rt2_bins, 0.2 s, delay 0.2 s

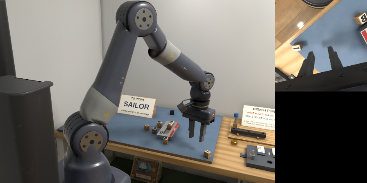R 401 -259 69, 1 1 -100, 30 95 1, 34. Base. Camera -503 -433 537, 86 40 -31, 43 -90 0

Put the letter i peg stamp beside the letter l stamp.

0 121 118 128 128 127 121 177 128 128 128
